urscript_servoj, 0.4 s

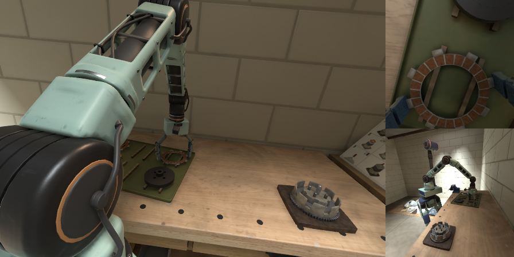R joints -23 51 8 84 -9 46 -22, 534 274 897, 0 0 -100, -83 55 0, 129. Torso joints 418. Base. Camera -5 -192 1320, 76 53 -36, 60 -80 8
servoj([-0.3987, 0.8823, 0.1459, 1.4631, -0.1494, 0.8077, -0.3889])
rq_move(17)
set_torso([0.418])
set_base([0.000, 0.000, 0.0000])

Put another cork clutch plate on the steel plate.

servoj([-0.3933, 0.8499, 0.1507, 1.4673, -0.1458, 0.8362, -0.3935])
rq_move(31)
